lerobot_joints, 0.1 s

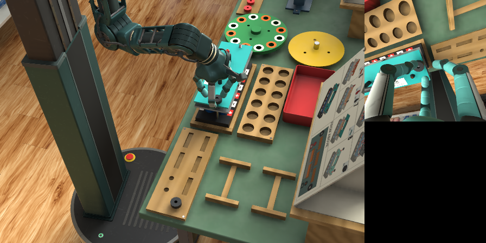R joints 25 -7 122 34 -91 128, 360 -59 139, 0 1 -100, -82 -58 0, 38, tips 0 -27 152, 24 14 153, -24 14 153. Torso joints 803. Base. Camera 563 -1014 1114, -21 64 -74, 97 22 -8
{"j1.pos": 24.5, "j2.pos": -7.5, "j3.pos": 121.7, "j4.pos": 34.0, "j5.pos": -91.0, "j6.pos": 128.1, "grip.pos": 26, "thumb_x.pos": 0.0, "thumb_y.pos": -27.0, "thumb_z.pos": 152.4, "index_x.pos": 23.7, "index_y.pos": 13.7, "index_z.pos": 152.7, "middle_x.pos": -24.0, "middle_y.pos": 13.8, "middle_z.pos": 152.6, "t1.pos": 803.1, "forward.pos": 0.0, "left.pos": 0.0, "turn_left.pos": 0.0}

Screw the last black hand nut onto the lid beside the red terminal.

{"j1.pos": 33.5, "j2.pos": -4.9, "j3.pos": 118.0, "j4.pos": 38.0, "j5.pos": -96.2, "j6.pos": 119.0, "grip.pos": 26, "thumb_x.pos": 0.0, "thumb_y.pos": -27.1, "thumb_z.pos": 152.4, "index_x.pos": 22.8, "index_y.pos": 13.4, "index_z.pos": 152.7, "middle_x.pos": -24.3, "middle_y.pos": 13.5, "middle_z.pos": 152.6, "t1.pos": 803.1, "forward.pos": 0.0, "left.pos": 0.0, "turn_left.pos": 0.0}
